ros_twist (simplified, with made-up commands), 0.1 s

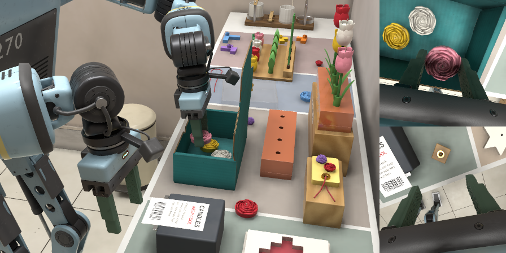R 523 -334 1022, 14 0 -99, 0 -100 0, 66. L 516 42 945, 14 2 -99, 16 -99 1, 46. Base. Camera 845 -874 1547, -31 80 -51, 93 36 0

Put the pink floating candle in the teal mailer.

right_twist: {linear: {x: 0.000, y: 0.000, z: 0.000}, angular: {x: 0.00, y: 0.00, z: 0.00}}
right_gripper: {position: 0.066}
left_twist: {linear: {x: 0.005, y: -0.001, z: -0.156}, angular: {x: 0.00, y: 0.00, z: 0.00}}
left_gripper: {position: 0.037}
cmd_vel: {linear: {x: 0.000, y: 0.000}, angular: {z: 0.00}}
